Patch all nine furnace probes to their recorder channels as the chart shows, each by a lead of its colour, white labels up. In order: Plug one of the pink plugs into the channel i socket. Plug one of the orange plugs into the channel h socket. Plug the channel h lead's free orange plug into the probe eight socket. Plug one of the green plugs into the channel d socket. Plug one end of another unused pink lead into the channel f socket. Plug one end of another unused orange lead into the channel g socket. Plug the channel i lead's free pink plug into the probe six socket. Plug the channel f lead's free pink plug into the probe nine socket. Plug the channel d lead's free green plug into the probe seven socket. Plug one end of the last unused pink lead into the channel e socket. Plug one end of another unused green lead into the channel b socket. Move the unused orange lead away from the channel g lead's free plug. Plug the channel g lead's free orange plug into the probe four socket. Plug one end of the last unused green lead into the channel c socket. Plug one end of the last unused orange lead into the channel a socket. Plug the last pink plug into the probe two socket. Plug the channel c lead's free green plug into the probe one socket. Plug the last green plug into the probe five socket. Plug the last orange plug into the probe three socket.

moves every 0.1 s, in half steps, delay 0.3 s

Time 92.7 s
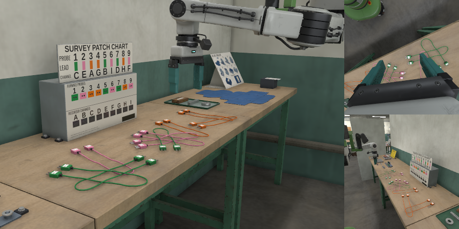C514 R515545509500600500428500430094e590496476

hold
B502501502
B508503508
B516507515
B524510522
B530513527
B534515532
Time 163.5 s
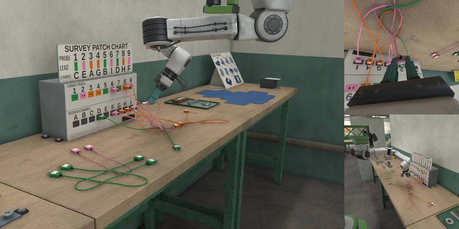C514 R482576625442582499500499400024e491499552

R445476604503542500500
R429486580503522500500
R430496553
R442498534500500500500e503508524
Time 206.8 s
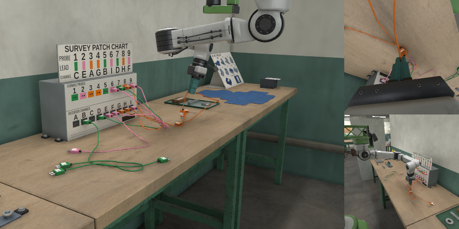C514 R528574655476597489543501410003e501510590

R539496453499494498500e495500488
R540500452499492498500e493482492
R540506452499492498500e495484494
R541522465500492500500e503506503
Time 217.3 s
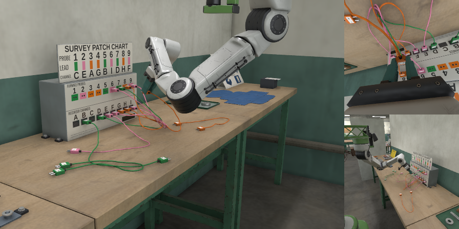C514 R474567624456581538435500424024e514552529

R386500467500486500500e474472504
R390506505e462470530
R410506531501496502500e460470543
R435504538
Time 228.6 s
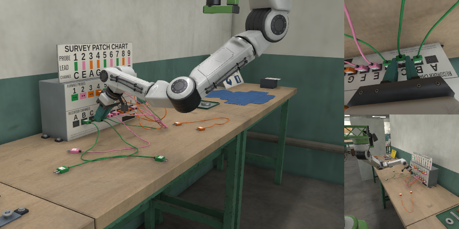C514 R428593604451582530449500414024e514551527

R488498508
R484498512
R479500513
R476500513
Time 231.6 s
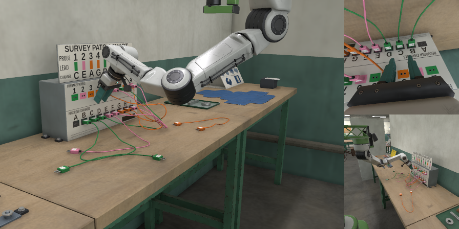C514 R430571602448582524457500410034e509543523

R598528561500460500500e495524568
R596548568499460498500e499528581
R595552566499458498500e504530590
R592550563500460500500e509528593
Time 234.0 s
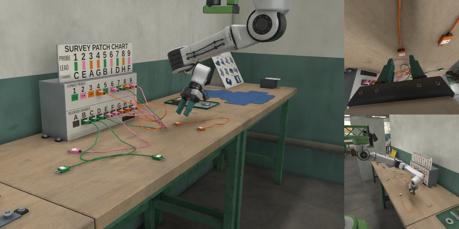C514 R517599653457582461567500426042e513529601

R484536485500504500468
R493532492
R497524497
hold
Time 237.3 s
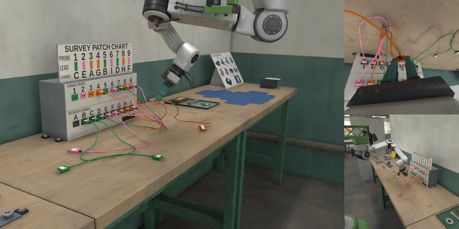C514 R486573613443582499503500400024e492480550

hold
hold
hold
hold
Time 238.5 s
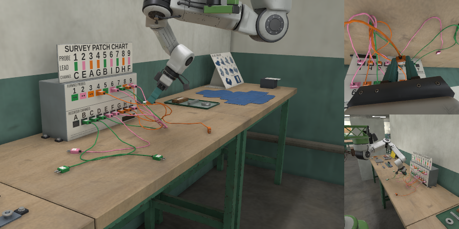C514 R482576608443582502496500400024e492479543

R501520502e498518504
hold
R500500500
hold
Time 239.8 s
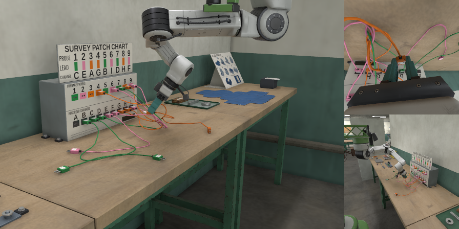C514 R482585608443582502496500400024e491496538

Re522572470
Re517550483
hold
hold
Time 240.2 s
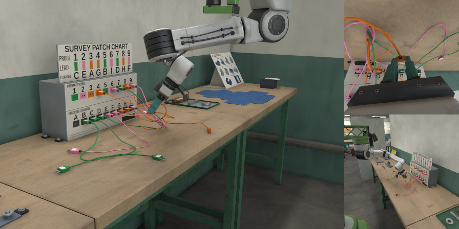C514 R482586608443582503496500400024e495512530

R483498475500504500500
R463494448500510500500
R446492423500516500500e527458403
R438492411500522500500e538446388
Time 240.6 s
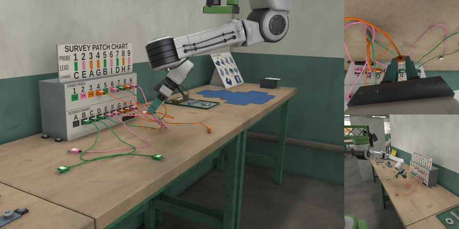C514 R482586608443582503495500400024e497518528

R430490402500526500500e558468381
R426490400500528500500e569482384
R420494405500530500500e571494401
R414498416500530500500e562514431
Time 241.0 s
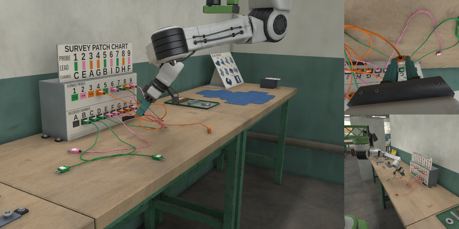C514 R470584591444582510483500402024e502511509

R402510445501528502500e529516472
R390524477501526502500
R388536515498522501500
R395540541498516501500
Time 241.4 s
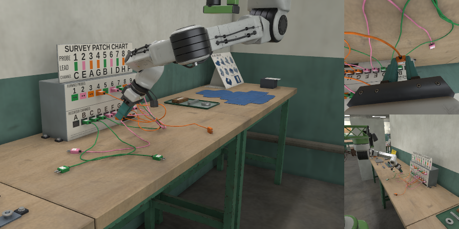C514 R452584572447582521462500407024e516510489

R413538552e452530579
R429530546501504502500e460524572
R448518537e470518557
R461506528e480514544
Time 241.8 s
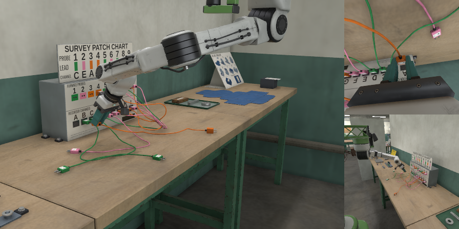C514 R429591575451582528450500413024e510513498

R474500522
R483500514
R489500509
hold
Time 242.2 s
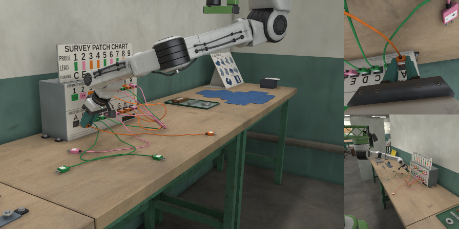C514 R417594582450582529449500414024e503518511

R500500503
hold
hold
hold
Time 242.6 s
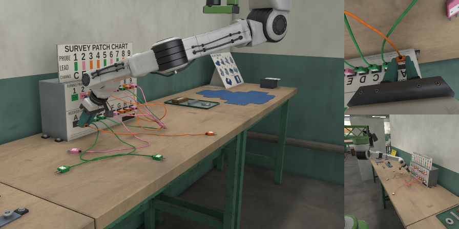C514 R416594583450582529449500414024e502519513

R494500505497500500500
R488500511
R485500513
R482500510
R479500513
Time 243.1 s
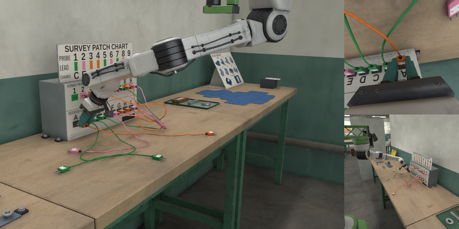C514 R415595584451582529449499414024e501519515

R475500517
R478500514
R478500514
R481500511
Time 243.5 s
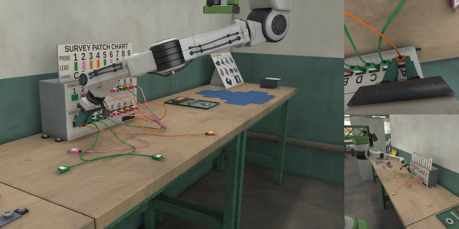C514 R412595586451582528449499414024e500519519

R485500510
R494500505
R503500500
R504500499
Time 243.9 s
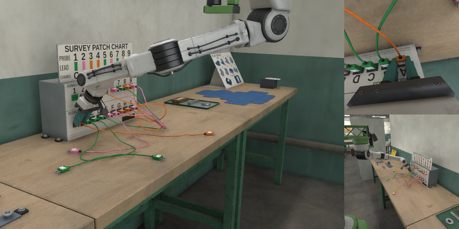C514 R410595587452583528449499414024e499520521

hold
hold
R503498500500500500510
hold
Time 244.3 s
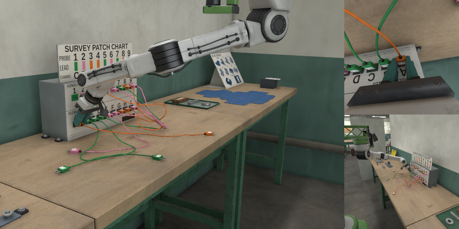C514 R410595587451582528449499414024e500520520

hold
hold
R505496496
R521484487e506480471
R539470472500498500500e514464446
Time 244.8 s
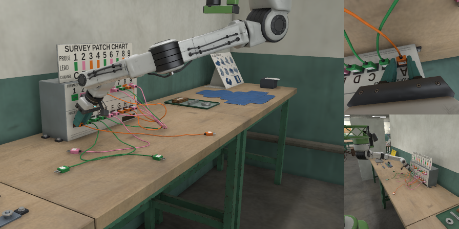C514 R411595587451582528449499414034e500520520

R551462443500488500500e522452425
R548468418500472500500
R524494397502456499500
R499520387502446499508
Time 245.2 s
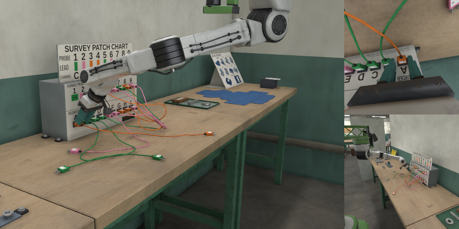C514 R416590583450582528451499413034e502514510

R501536388502448499500
R511538403500456500500e523514472
R514538434500472500500
R509534468500486500500
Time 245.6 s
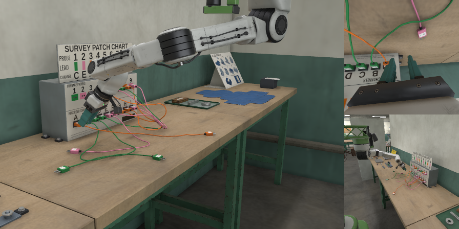C514 R420591561444582511481500402034e509513499

R505522488
R500510494
hold
hold
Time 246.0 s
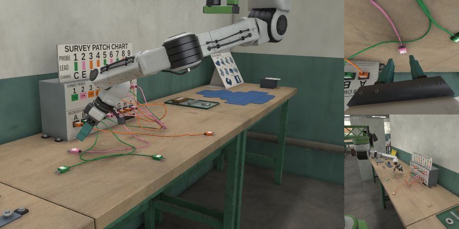C514 R423598549443582501498500400042e511515496

hold
R486512499
R473528497
R472538498
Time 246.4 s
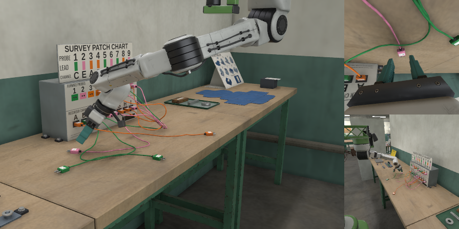C514 R423599548443582501499500400042e511516496

R480536499498500501468
R490530498e493516519
R496524501e495508512
hold
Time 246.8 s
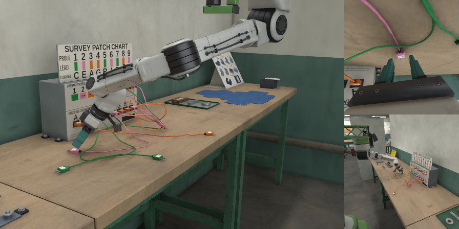C514 R418604548443582501499500400042e510520500

R500504500
hold
R500500500500500500490
R501500502500500500490
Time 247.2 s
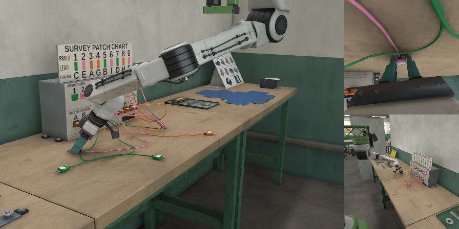C514 R417610548442582500499499400025e509522503

R502498499500500500490
R502498499
hold
hold
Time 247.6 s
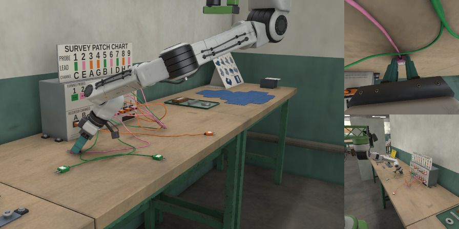C514 R417609548442582500499499400024e509522503

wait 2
R500470503500502500500
R505438509500504500500
R514414525500512500500e502448475
R525408547500522500500e500440476
R538408568500528500500
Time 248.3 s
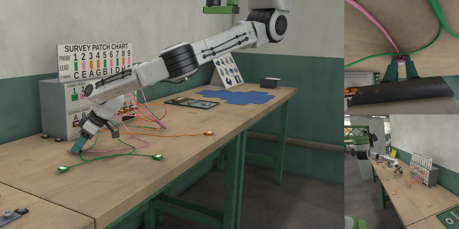C514 R417605548442582501498499400024e509519501

R547418581502532499500e505476485
R549424590502536499500e503488492
R547430594502536499500e500500500
R539432596500534500500e488498516
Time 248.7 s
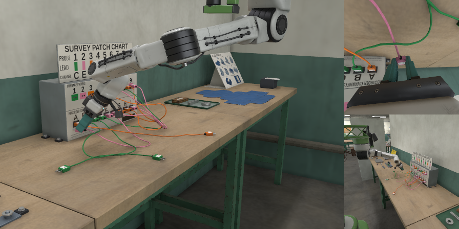C514 R422589557443582508485499401024e509510497

R524438598500530500500e475488532
R493456583500522500500e467484544
R466476564500514500500e465492554
R456490544500508500500e473500548
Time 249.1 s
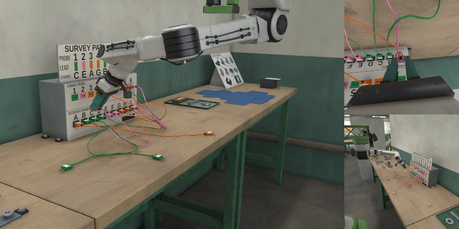C514 R432572579448582524457500409024e508507499

R461496528e479502540
R472500516
R482500510
R490498506
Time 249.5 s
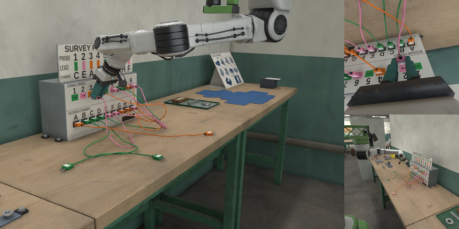C514 R427567591451582529449500414024e502506507

R494498502
hold
R500500500
hold
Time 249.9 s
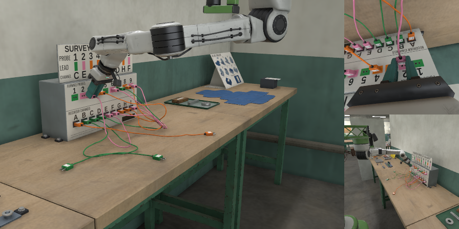C514 R422567594451582529449499414024e500507511

hold
R494500502
R487502506
R482502510
R481500511501502502500
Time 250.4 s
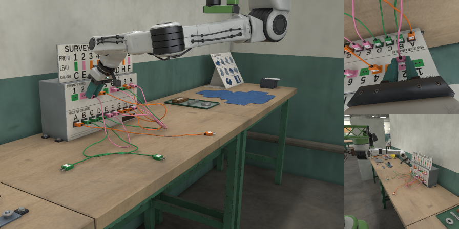C514 R422567594451582529449499414024e500507512

R478498511
R475500514
R479500513
R479500513
